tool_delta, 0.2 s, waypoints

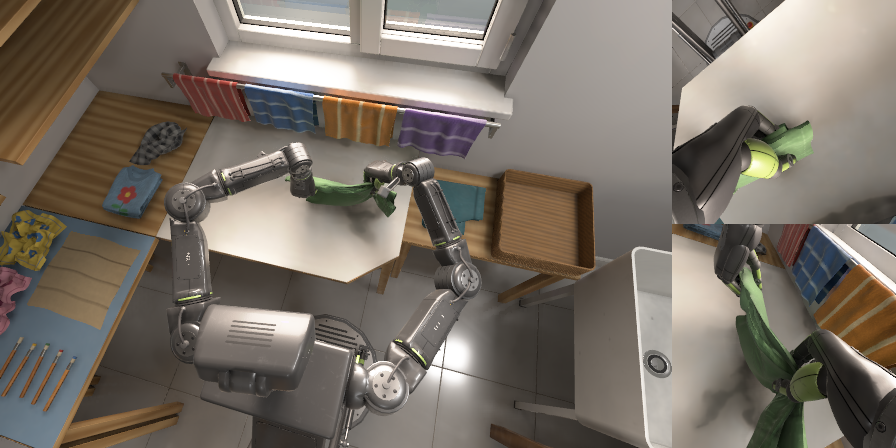R 45 934 511, -20 98 -9, -65 -6 76, 0, tips 14 36 126, 19 51 126, 5 52 126, -12 46 120, -28 53 109. L -172 940 560, 8 73 68, 20 -68 70, 0, tips 16 -37 125, 21 -54 126, 5 -50 127, -12 -47 122, -28 -49 109. Base. Camera 1887, -6 92 39, 100 7 0

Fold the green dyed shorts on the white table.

R517493520497497504499t504528489i500485493m500493497r499500500l501499500 L508471498500500500500t502476490i499515494m500509495r500499500l500499500 B500500500
